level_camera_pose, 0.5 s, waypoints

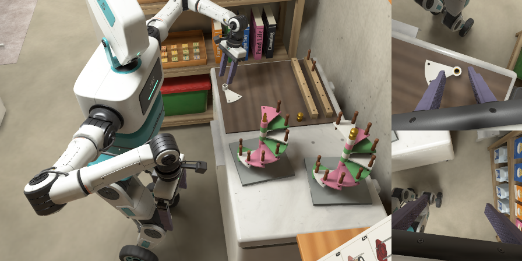R -119 994 581, 0 100 0, -26 0 -97, 128. L 58 1171 1311, -21 97 -12, -52 0 85, 50. Base. Camera 1248, -5 76 65, 100 6 0
R470748395500600500474500403128 L515793578479597488448500585050 B500500500

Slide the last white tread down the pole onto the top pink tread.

L513805577479597488448500585036
